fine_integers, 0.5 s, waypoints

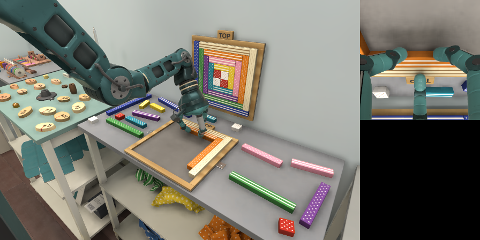R 509 176 33, 18 10 -98, 1 99 10, 42, tips 0 -29 153, 26 15 152, -25 15 153. Base. Camera 216 -421 472, 31 80 -52, 93 -38 -3
50876,17592,3300,358,29591,1524,4202,0,-2905,15291,2554,1475,15223,-2544,1469,15261,0,0,0

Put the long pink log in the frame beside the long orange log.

59451,4545,12967,1540,30782,559,4164,0,-2998,15294,2635,1464,15314,-2609,1491,15288,11,0,0
